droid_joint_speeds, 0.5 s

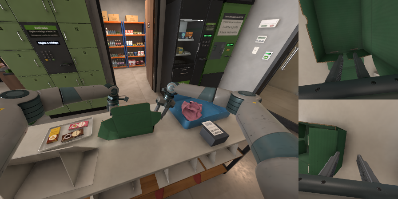R joints 85 39 -91 84 103 -70 -139, 680 -174 85, -1 38 -93, 1 -93 -38, 56. L joints 94 22 -106 79 101 -81 -33, 668 120 79, -10 1 -99, -99 -4 10, 33. Torso joints 696. Base. Camera 140 -16 620, 82 -14 -56, -17 -99 0

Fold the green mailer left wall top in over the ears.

[-0.01, -0.04, 0.00, 0.00, -0.01, 0.03, 0.04, 0.56, 0.00, 0.00, 0.00, 0.00, 0.00, 0.00, 0.00, 0.72, -0.001, 0.000, 0.000, -0.004]
